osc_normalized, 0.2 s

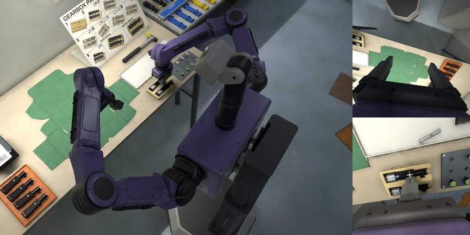R 476 -213 36, 5 -1 -100, -11 -99 0, 1. L 427 189 310, 0 0 -100, 0 100 0, 94. Base. Camera -108 499 1260, 29 -41 -86, -82 -57 0

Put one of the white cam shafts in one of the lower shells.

[0.003, -0.005, -0.003, 0.000, 0.000, 0.000, 0.92, 0.000, 0.000, 0.000, 0.000, 0.000, 0.000, -1.00, 0.000, 0.000, 0.000]
